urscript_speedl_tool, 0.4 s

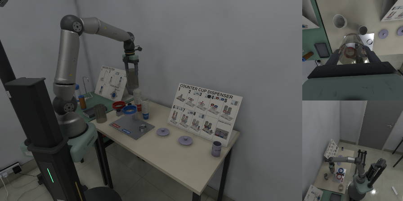R -148 340 1155, 0 100 0, 75 0 -66, 80. Base. Camera 700, -2 44 90, 100 5 0

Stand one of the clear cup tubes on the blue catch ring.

speedl(in_tool([-0.218, 0.145, 0.080, 0.00, 0.00, 0.00]), a=5)
rq_move(93)
set_base([0.000, 0.000, 0.000])
